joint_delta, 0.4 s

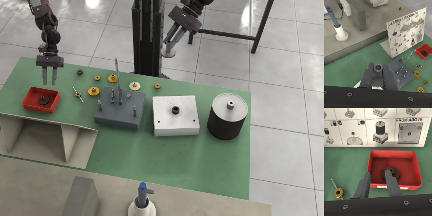R joints 47 77 -106 106 19 -22 -101, 470 -340 850, 75 11 -65, 14 -99 0, 30. L joints 94 87 -75 135 -54 0 -73, 479 199 1210, 62 -45 -64, -59 -81 0, 17. Torso joints 817. Base. Camera 1376 309 2025, -59 -8 -80, -18 98 4

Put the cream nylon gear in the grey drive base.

R467473479561528542356500 L500500500500500500500483 B500500500
